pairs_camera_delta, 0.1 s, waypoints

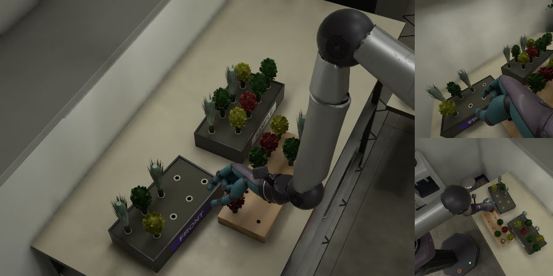R 16 131 1298, -76 53 38, -20 -74 64, 17, tips 15 24 125, 15 70 126, 6 43 73, -10 40 66, -21 39 60. Base. Camera 1257, -6 -62 -78

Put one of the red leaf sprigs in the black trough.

position x=+59 y=-6 z=+18 rotation rx=+0.4 ry=+0.8 rz=+0.6 thumb thumb_x=+0 thumb_y=-1 thumb_z=+0 index index_x=+0 index_y=+1 index_z=+0 middle middle_x=+0 middle_y=+0 middle_z=+0 little little_x=+0 little_y=+0 little_z=+0 | base forward=+0 left=+0 turn_left=+0.0
